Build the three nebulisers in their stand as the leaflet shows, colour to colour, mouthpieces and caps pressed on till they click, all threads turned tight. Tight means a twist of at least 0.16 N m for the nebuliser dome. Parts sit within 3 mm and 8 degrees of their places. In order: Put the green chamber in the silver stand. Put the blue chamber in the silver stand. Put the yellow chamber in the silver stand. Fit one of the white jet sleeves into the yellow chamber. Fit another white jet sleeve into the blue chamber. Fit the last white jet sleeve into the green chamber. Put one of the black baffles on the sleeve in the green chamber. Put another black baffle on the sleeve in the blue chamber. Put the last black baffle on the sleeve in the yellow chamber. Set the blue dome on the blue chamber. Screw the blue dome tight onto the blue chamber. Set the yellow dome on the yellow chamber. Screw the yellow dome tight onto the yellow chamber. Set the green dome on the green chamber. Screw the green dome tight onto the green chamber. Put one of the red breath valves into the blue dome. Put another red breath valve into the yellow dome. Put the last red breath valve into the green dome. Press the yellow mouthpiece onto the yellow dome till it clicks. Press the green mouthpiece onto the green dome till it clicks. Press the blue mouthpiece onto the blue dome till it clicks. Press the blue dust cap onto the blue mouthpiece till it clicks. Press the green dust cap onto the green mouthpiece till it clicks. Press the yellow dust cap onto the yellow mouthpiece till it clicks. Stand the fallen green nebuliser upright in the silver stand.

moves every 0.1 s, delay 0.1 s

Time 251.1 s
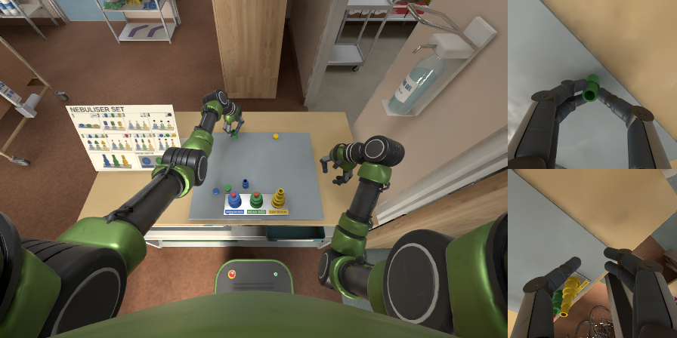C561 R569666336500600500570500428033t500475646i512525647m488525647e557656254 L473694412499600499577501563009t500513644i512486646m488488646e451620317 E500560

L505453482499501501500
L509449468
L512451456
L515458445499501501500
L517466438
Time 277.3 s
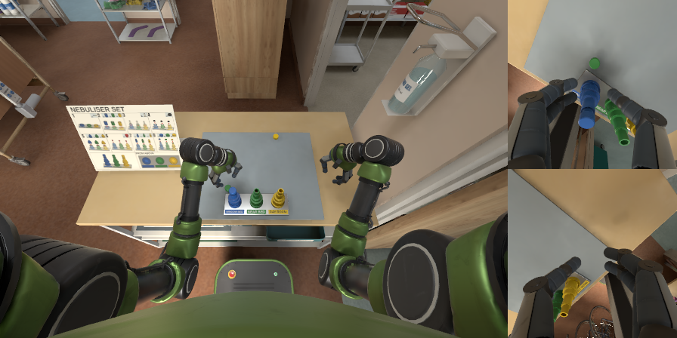C561 R569666337500600500570500428033t500475646i512525647m488525647e557656255 L471675337497600497587504549043t500531645i512470647m488470647e444656253 E500560

L496529505501522499500
L498522502501520499500
L499516500501517500500
L499509500501511500500
L500505499500506500500
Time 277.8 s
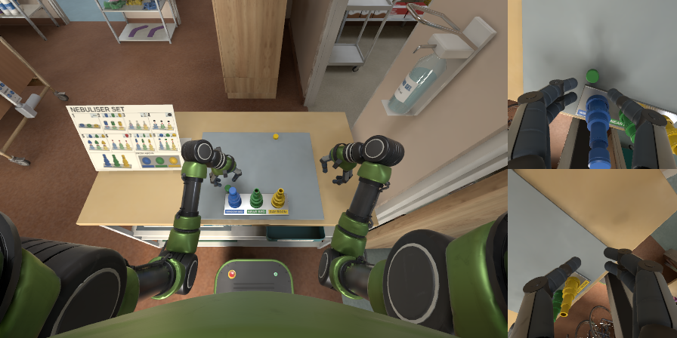C561 R569666337500600500570501428033t500475646i512525647m488525647e557656255 L469686340497600499598503521043t500531645i512470647m488470647e444656255 E500560

hold
hold
hold
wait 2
L499508499t500496500i500505500m500505500
L499517499
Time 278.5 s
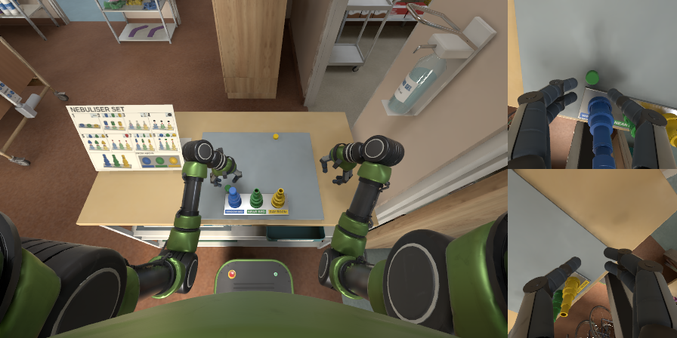C561 R569666337500600500570500428033t500475646i512525647m488525647e557656255 L469687340497600499599503516043t500531645i512470647m488470647e444656255 E500560

L499528498t500499500i500501500m500501500
L499534499t500497499i500503499m500503499
L499532499t500498500i500503500m500503500
L500526499t500496500i500505500m500505500
L500516499t500497501
